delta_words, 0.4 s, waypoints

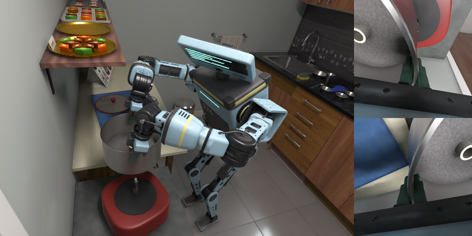R -161 617 816, -26 96 -5, 22 1 -98, 6. L -106 619 576, -25 97 -5, 21 0 -98, 6. Base. Camera 870, 6 58 81, 99 -10 0

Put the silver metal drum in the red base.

R right 36 down 2 near 107 cw 1 close 6 L right 28 down 2 near 116 tipnear 1 cw 1 close 6 B500500500
